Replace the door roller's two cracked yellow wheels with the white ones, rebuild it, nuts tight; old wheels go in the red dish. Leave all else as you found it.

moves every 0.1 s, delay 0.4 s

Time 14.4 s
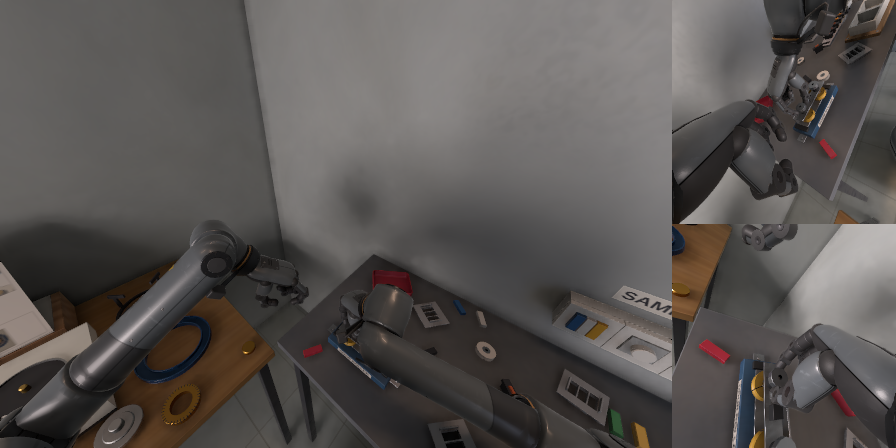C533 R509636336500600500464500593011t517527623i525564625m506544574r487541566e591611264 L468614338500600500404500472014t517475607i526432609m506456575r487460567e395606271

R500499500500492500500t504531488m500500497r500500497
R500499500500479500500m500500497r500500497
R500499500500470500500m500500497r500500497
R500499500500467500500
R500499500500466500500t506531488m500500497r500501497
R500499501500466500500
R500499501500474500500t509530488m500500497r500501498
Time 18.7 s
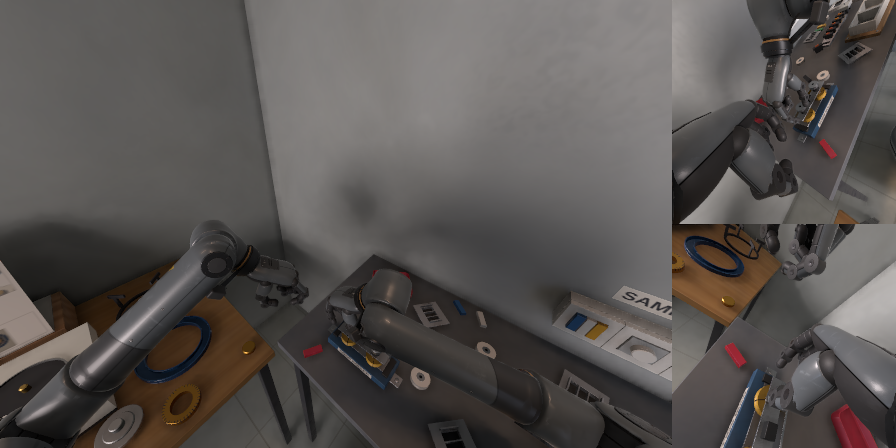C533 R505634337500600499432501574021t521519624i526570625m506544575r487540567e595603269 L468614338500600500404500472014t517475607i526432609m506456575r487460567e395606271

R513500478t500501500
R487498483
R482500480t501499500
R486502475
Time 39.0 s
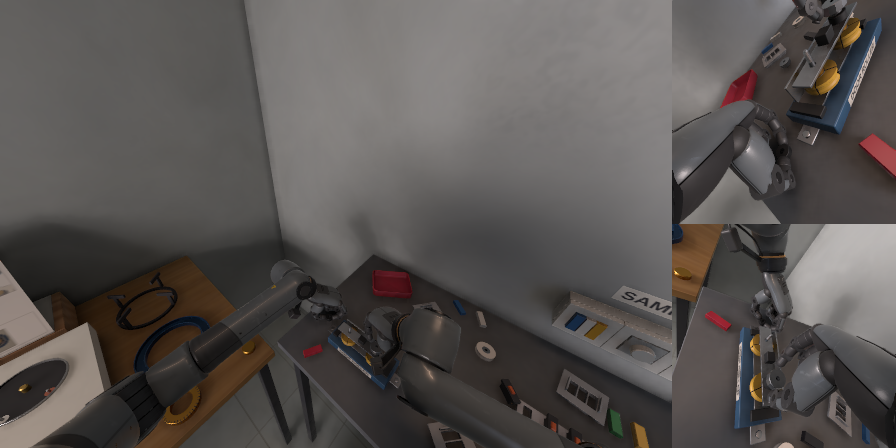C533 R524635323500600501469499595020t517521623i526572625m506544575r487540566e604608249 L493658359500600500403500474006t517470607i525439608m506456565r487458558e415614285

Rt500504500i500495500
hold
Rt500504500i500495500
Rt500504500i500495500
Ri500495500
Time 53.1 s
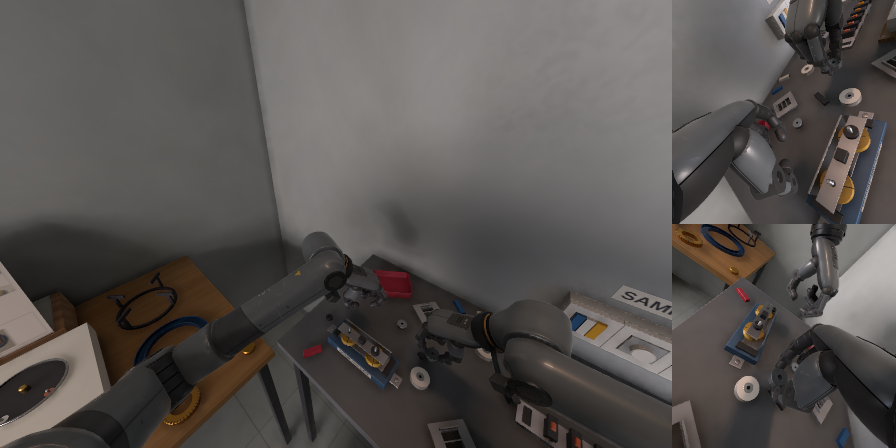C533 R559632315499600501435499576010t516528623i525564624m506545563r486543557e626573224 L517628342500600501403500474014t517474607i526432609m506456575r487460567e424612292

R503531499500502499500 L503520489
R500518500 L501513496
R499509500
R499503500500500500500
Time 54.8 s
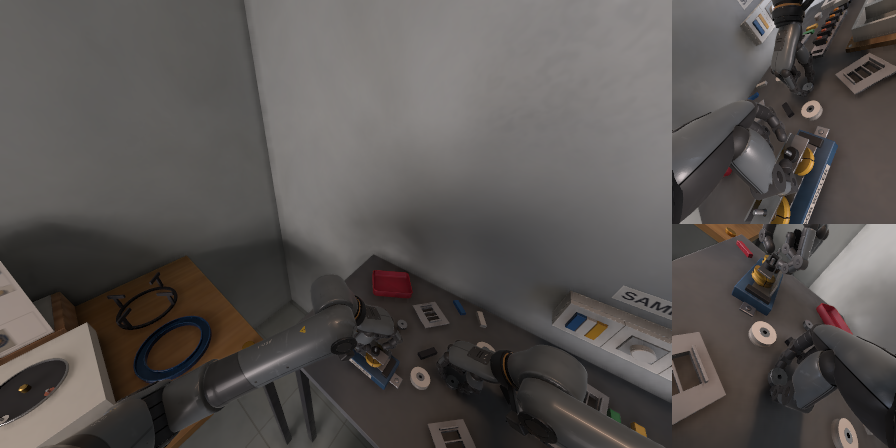C533 R569654312500600501440500580010t517528623i525564624m506545563r486543557e624580218 L522639326499600500403500474014t517474607i526432609m506456575r487460567e422618284

L500506500
L500505500
L500505500
hold
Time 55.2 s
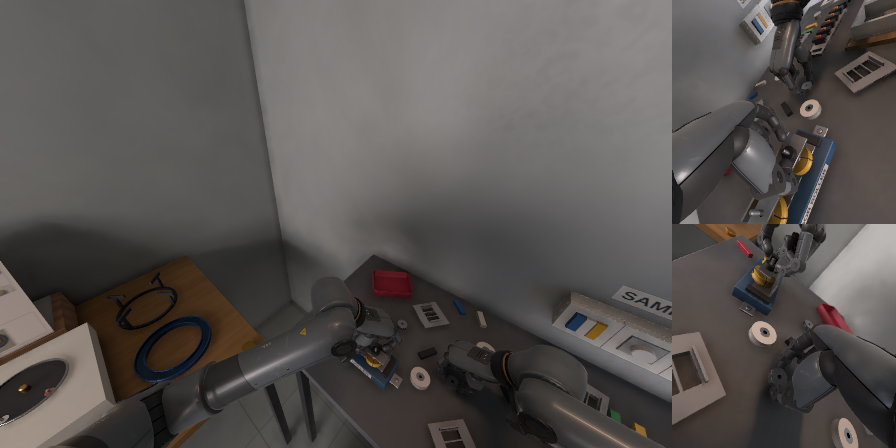C533 R569654312500600501440500580010t517528623i525564624m506545563r486543557e624580218 L522641326500600500403500474014t517474607i526432609m506456575r487460567e422618283

L500500500
Lt500501501
hold
hold
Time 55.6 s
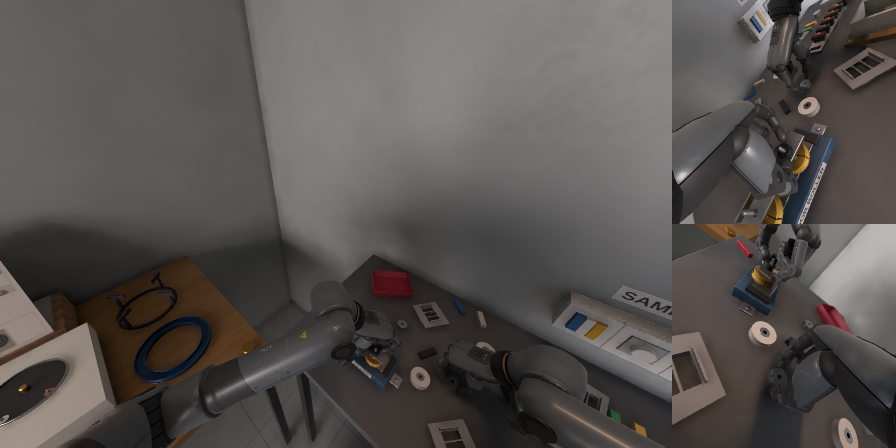C533 R569654312500600501440500580010t517528623i525564624m506545563r486543557e624580218 L522643326500600500403500474014t517475607i526433609m506456575r487460567e422619282

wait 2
Lt500499500i500501500
Lt500495500i500505500
hold
Li500505500
Lt500501500i500501500
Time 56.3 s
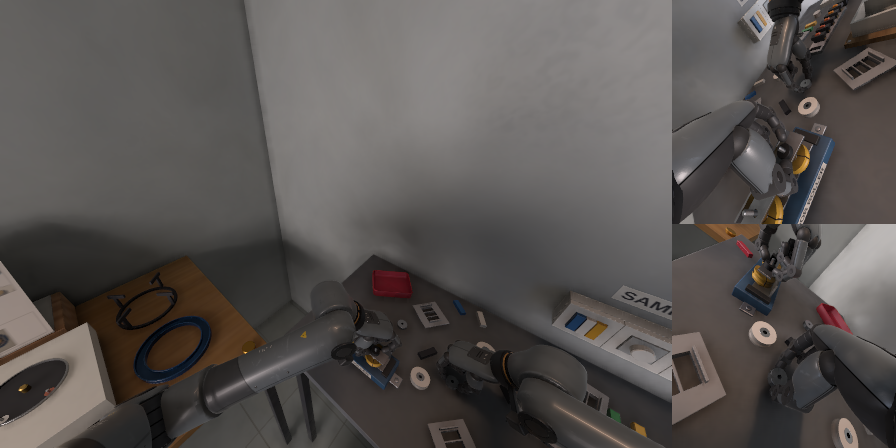C533 R569654312500600501440500580010t517528623i525564624m506545563r486543557e624580218 L522643326500600500403500474014t517475607i526433609m506456575r487460567e422619282

Li500502499m500500499r500500499
Lt501499499i500503498m500500497r500500497
hold
Lt501496499i500503499m500500497r500500497
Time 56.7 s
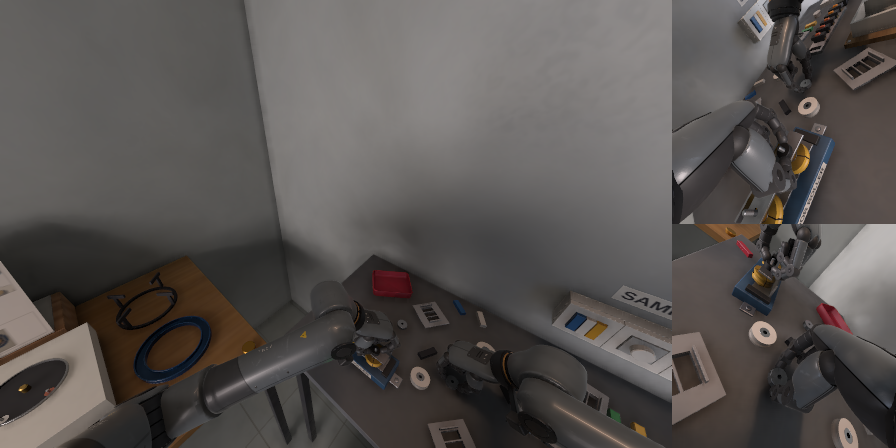C533 R569654312500600501440500580010t517528623i525564624m506545563r486543557e624580218 L522643326500600500403500474008t517471608i525437609m506456575r487460567e422619282

Lt500497499m500500497r500500497
Lt500498500i500502500m500500497r500500497
Lt500499500m500500497r500500497
Lr500499498
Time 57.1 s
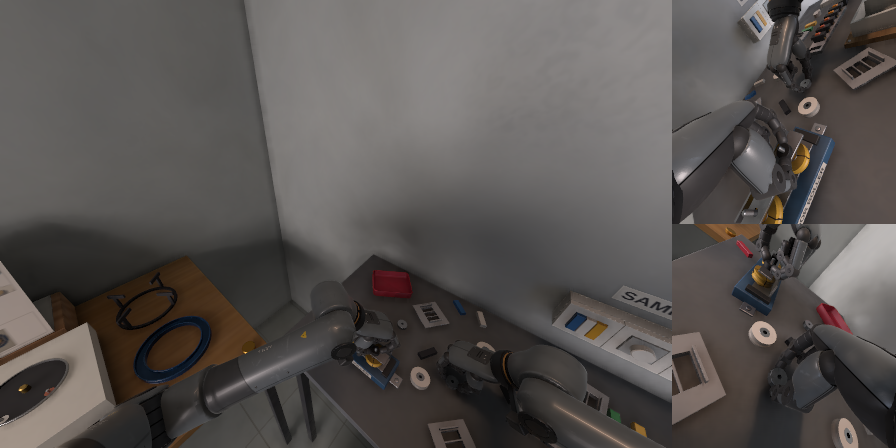C533 R569654312500600501440500580010t517528623i525564624m506545563r486543557e624580218 L522643326500600500403500474008t518471607i525438608m506456572r487459564e422619282

Lr500499500
L500500499
hold
hold
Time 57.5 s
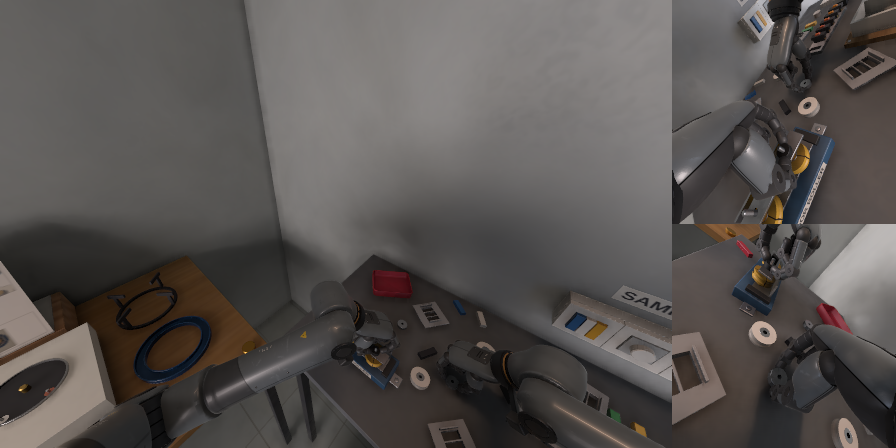C533 R569654312500600501440500580010t517528623i525564624m506545563r486543557e624580218 L522643325500600500403500474008t517471607i525438609m506456568r487458561e422619282

R500499500t503519494i499481493 L500495500
Rt501508498i499492498 L500489500
R500499500t500499500i500501500 L500485500
R500498500i500501500 L499484501
R500493500t500499500i500501500 L496481509500502500500
R499487500500499500500t500498500i500501500 L493479519500504501500
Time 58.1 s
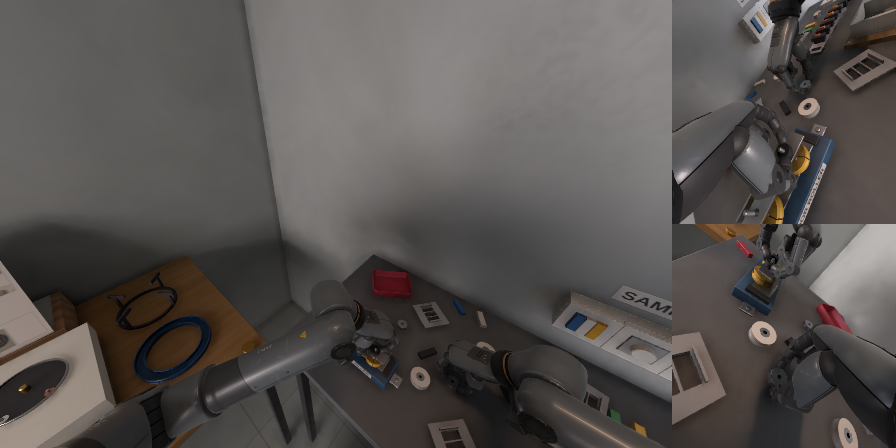C533 R569654312500600501440500580011t517527623i525564624m506545563r486543557e624580218 L522642325500600500403500474008t517471607i525438609m506456568r487458561e422618282

R499475501500496500500t500495500i500504500m500500501 L488483531500505501500
R499464502500492500500t500490500i501510500m500499505r500499505 L484490541500505500500
R497455507500490500500t500488500i501512500m500498507 L482495546500506500500
R494453511500489500500m500499507r500499505 L481499547500506500500
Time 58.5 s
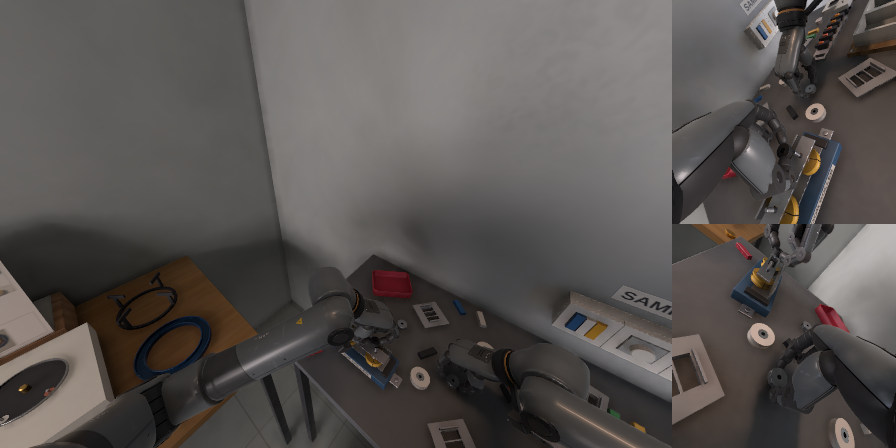C533 R569652312500600501440499580014t517525623i525567625m506545563r486543557e625579218 L521634328500600501403500476008t517471607i525438609m506456568r487458561e422616286

R493463516499491500500t500496500m500500506r500499505 L481501547500506500500t500498500i500503499m500500501
R493478517499494500500r500499505 L482502546500505500500i500504499m500500501
R496490511i500501500 L483508545500505500500t500497499m500500499r500500499
R499497503500499500500m500500501 L484515542500506500500t501495498i500504498m500500498r500500498
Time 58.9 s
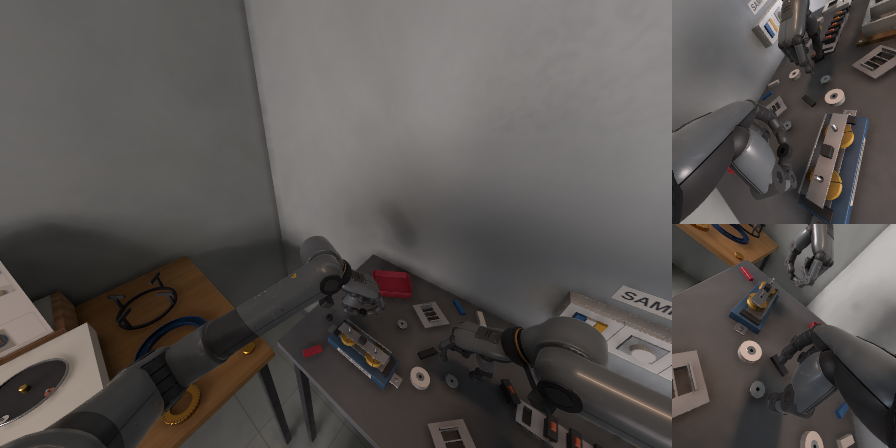C533 R568635314500600501431499572029t517515623i526578625m506543569r487542561e627567220 L514630345500600500401500485008t517471607i525438609m506456568r487458561e422610293

L487526534501506500500m500500498
Rm500500501 L490536525501505500500m500500498
R500500500 L494543515501505501500r500499499
L497543507501505501500
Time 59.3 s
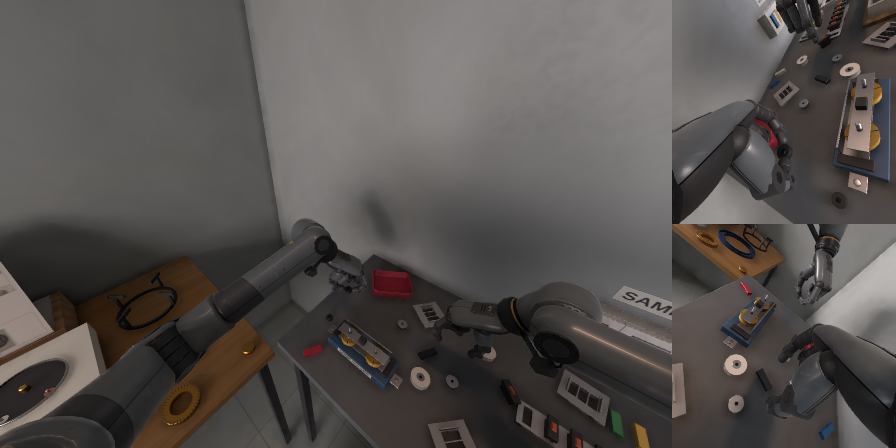C533 R566627320500600500425500567033t517512623i527580625m506544574r487540566e627567226 L506632365500600499400500493008t517472608i525439609m506456568r487458560e424603300

L499536502501504500500
L500526500
L499515499t500497500i500504499
L500508499t500498500i500503499m500500501r500501501
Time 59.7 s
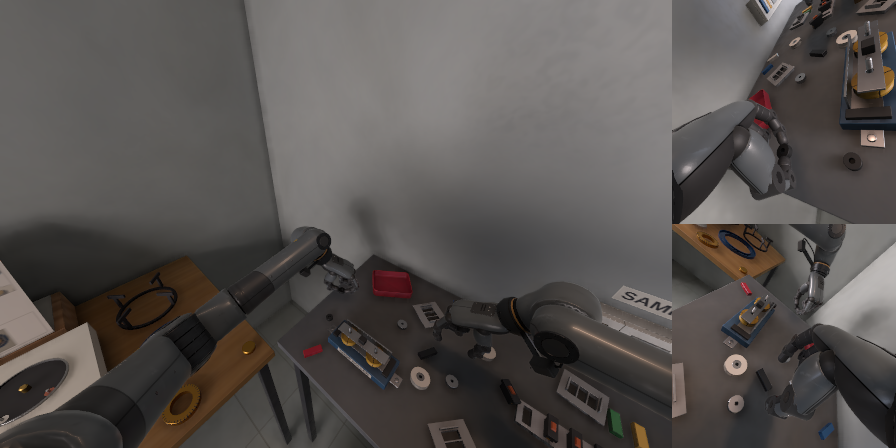C533 R566627320500600500425500566033t517512623i527580625m506543575r487540566e627567227 L503648375500600500400500501007t517471607i525439609m506456566r487458559e431601304

L500503500m500500502
Lr500501502
Lm500500502
Lm500500501
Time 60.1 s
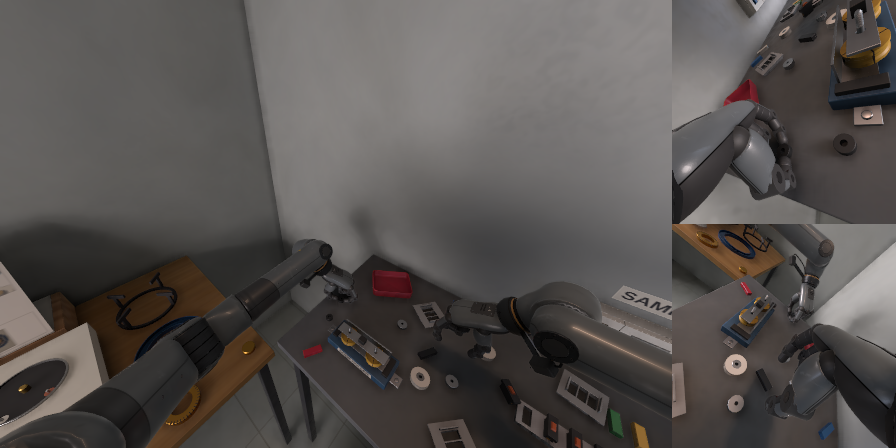C533 R566627320500600501425500566033t517512623i527580625m506544575r487540566e627567227 L502657375500600500400500504007t517471607i525439609m506456566r487457558e434603303

Lt501497500i500503499
Lt501496499i500504498m500500499r500500499
Lt500498499i500502499
Lt499500500i500500501m500500501r500500501
L500502500t500501500i500499500m500500501r500500501
L500501500t500502500i500498500
L499500500t500503500i500497500
L499497500t500504500i500497500
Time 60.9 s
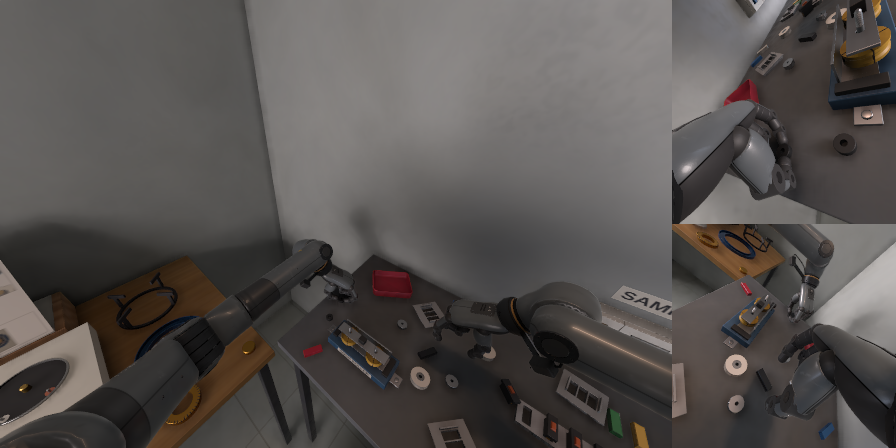C533 R566627320500600501425500566033t517512623i527580625m506544575r487540566e627567227 L502658376500600501400500504007t517471607i525439608m506456567r487459560e434603304

L500487500500496500500t500505501i500495501
L500474500500489500500t500501500i500496500m500500502r500500502
L500467498500484500500i500497500m500500504r500501504
L500464496500482500500t501499500m500500505r500501504
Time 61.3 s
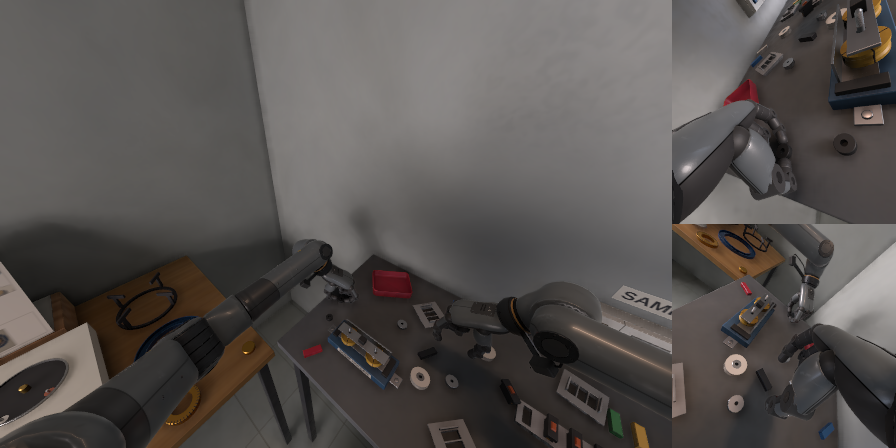C533 R566627320500600500425500566033t517512623i527580625m506544575r487540566e627567227 L502657375500600500400500504012t517474607i526436608m506456568r487459561e434603303

L502464491500481500500m500500504r500501503
L504466486500481500500r500500502
L505472479499481500500
L507478473499481499500m500500501r500500501
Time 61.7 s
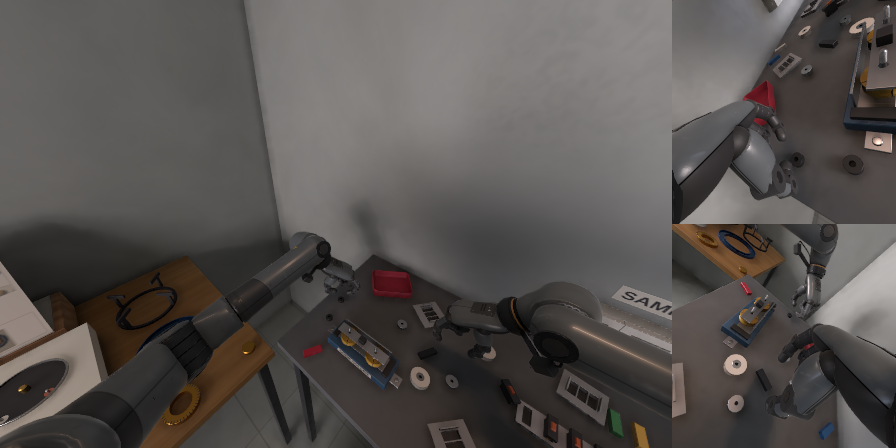C533 R566627320500600500425500566033t517512623i527580625m506544575r487540566e627567227 L502646375500600500401500486015t517476607i526432609m506456571r487459564e430604302

L508485469500481500500
L509492466499482500500
L510496465499482500500
L510499464500481500500
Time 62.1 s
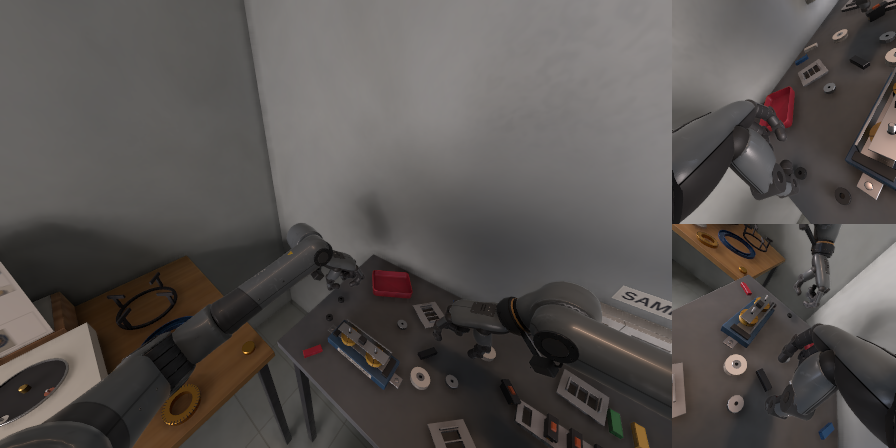C533 R566627320500600500425500566033t517512623i527580625m506544575r487540566e627567227 L504633368500600500409500459016t517476607i526432609m506456574r487460566e423606298

L509500464500481500500
L509501464499481500500
L509504465499481500500
L509508466500482500500
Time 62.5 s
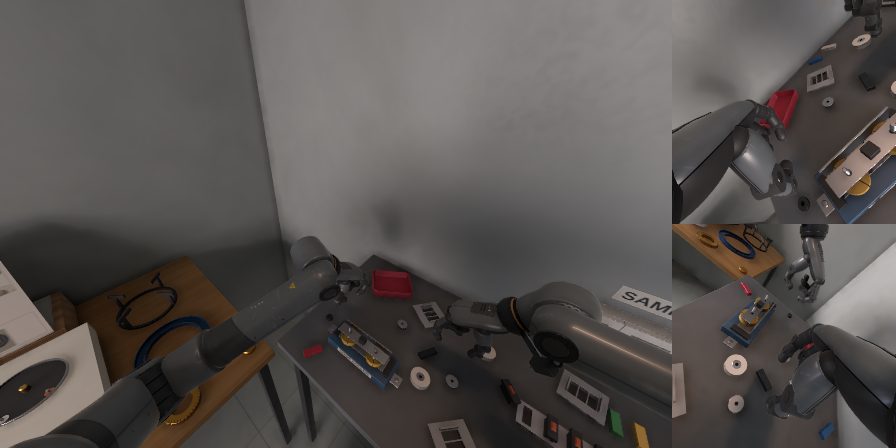C533 R566627320500600500425500566033t517512623i527580625m506544575r487540566e627567227 L508629353500600500424500435016t518476607i526432609m506456575r487460566e421612290

L507514473500485500500
L504520485500490500500
L502518494499495500500
L501509499499498500500
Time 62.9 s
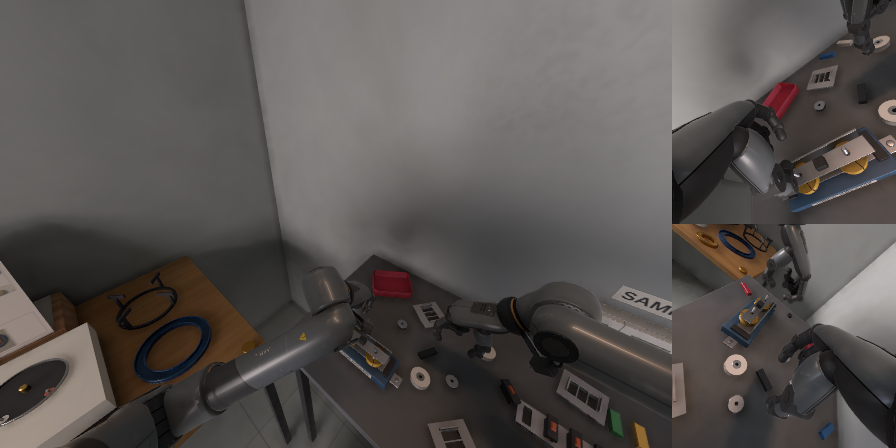C533 R566627320500600500425500566033t517512623i527580625m506544575r487540566e627567227 L512632336500600500449500414016t518476607i526432609m506456575r487460566e425621281

L500503500
hold
hold
L500504500t500499500i500501500
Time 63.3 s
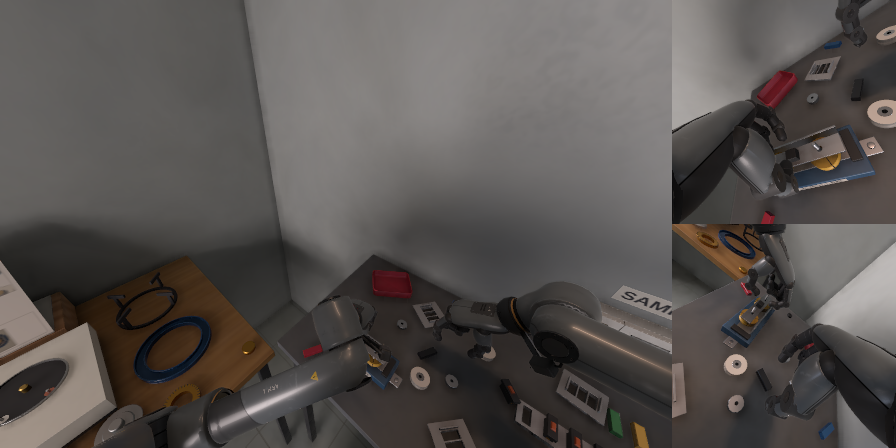C533 R566627320500600500425500566033t517512623i527580625m506544575r487540566e627567227 L514638331500600500457500409016t518476607i526432609m506456575r487460566e426623276

L501509500t500497499i500503499m500500498r500500498
L501510500t500499500i500501500m500500499r500500501
L500507500t500497500i500502500m500500499r500500499
Lt500501500i500500501m500500501r500500501
